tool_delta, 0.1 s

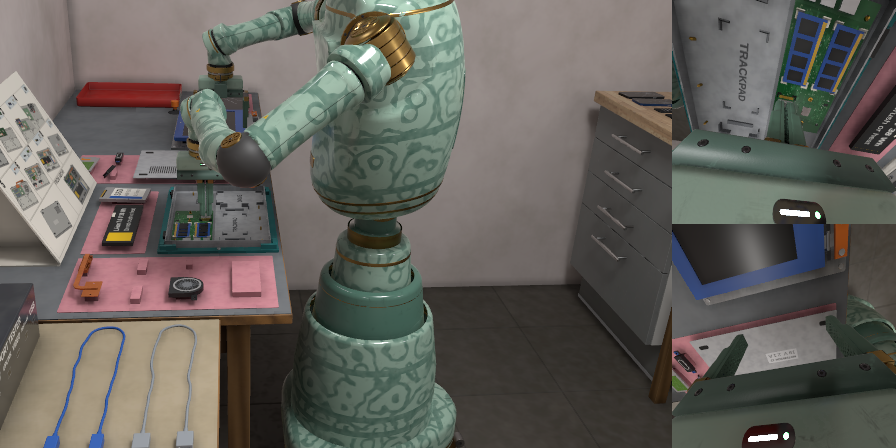R -272 555 1903, 1 100 1, 99 -1 13, 110. L -243 613 1457, 0 100 0, -99 0 -13, 2. Base. Camera 1446, 2 40 92, 100 -5 0

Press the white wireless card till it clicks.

R500500500 L500500501500500500504 B500500500
